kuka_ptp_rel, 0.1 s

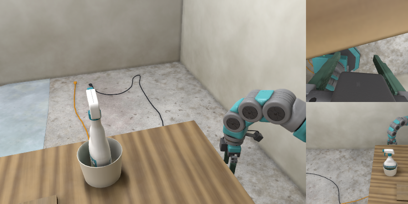R joints 30 -1 -1 19 1 36 -30, 353 -168 719, 0 0 -100, 0 -100 0, 80. Torso joints 101. Camera 570 597 1483, 6 -84 -53, -100 -7 0

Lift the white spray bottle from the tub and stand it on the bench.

; hold
